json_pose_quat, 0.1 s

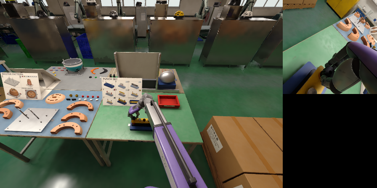R 602 350 116, 1 -1 -100, -31 95 -1, 20, tips 17 30 122, 21 64 123, 4 66 123, -12 60 119, -28 62 107. Base. Camera 38 186 894, 74 13 -66, 17 -98 0
{"arm": {"position": [0.602, 0.350, 0.116], "rotation": [0.003, -0.159, 0.987, -0.004], "gripper": 0.020, "thumb": [0.017, 0.030, 0.122], "index": [0.021, 0.064, 0.123], "middle": [0.004, 0.066, 0.123], "ring": [-0.012, 0.060, 0.119], "little": [-0.028, 0.062, 0.107]}, "base": [0.000, 0.000, 0.000]}

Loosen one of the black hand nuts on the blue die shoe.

{"arm": {"position": [0.604, 0.349, 0.116], "rotation": [-0.001, -0.425, 0.905, 0.000], "gripper": 0.006, "thumb": [0.015, 0.047, 0.116], "index": [0.020, 0.053, 0.121], "middle": [0.005, 0.062, 0.121]}}
